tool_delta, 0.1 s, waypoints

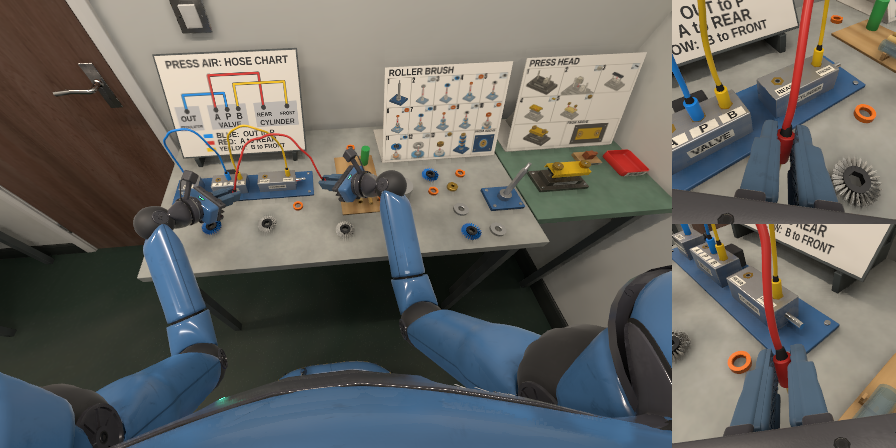R -30 595 548, -72 48 50, 52 -10 85, 13. L -294 592 498, 46 46 76, 81 13 -57, 13. Base. Camera 696, 0 83 56, 100 0 0

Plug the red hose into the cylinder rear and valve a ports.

R525475541496510504487 L491473492504509494487 B500500500
